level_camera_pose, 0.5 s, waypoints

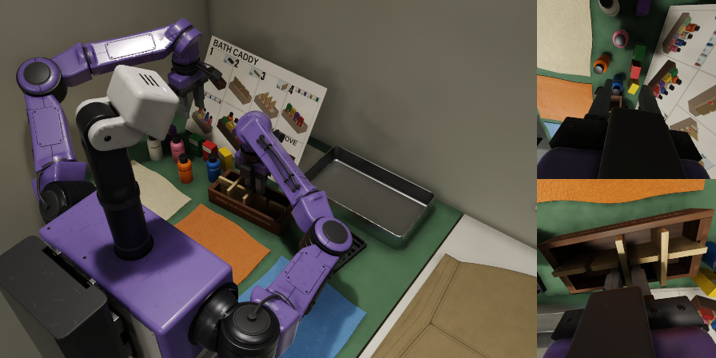R -36 1003 975, 0 100 0, -84 0 55, 20. L -207 860 1140, 0 100 0, 64 0 77, 45. Base. Camera 1062, 0 70 71, 100 0 0
R491751494500600500416500555020 L448715535500600500564500577045 B500500500

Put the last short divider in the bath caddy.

R493738491500600500421500561020
